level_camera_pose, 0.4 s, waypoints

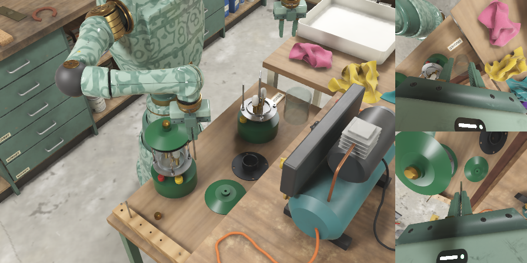R -72 904 859, 0 100 0, 100 0 2, 4. L 277 902 1361, 0 100 0, 100 0 1, 35. Base. Camera 1209, -5 72 69, 100 6 0
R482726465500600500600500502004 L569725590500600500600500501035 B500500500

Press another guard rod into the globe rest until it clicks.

R501719495500600501600500505000
